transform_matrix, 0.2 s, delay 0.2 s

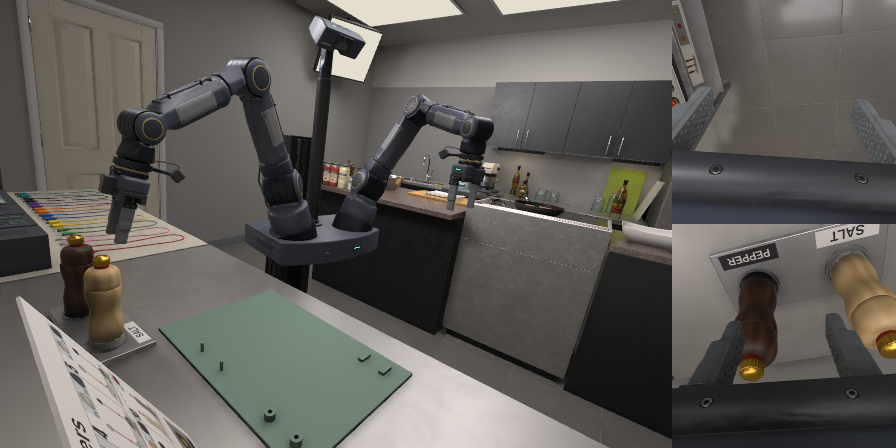R 195 -677 1056, 3 -24 -97, 100 5 2, 65. L 483 167 1139, 0 0 -100, 0 100 0, 110. Base. Camera 968 -784 1291, -71 66 -25, 65 75 11
right matrix: -0.047 0.998 0.031 0.195 0.969 0.053 -0.242 -0.677 -0.243 0.019 -0.970 1.056; gripper: 0.065
left matrix: -1.000 0.000 -0.002 0.483 0.000 1.000 0.001 0.167 0.002 0.001 -1.000 1.139; gripper: 0.110
base: 0.000 0.000 0.000

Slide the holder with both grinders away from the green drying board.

right matrix: -0.180 0.983 0.048 0.205 0.951 0.186 -0.247 -0.656 -0.251 0.001 -0.968 0.994
left matrix: -1.000 0.000 -0.002 0.483 0.000 1.000 0.000 0.167 0.002 0.000 -1.000 1.139
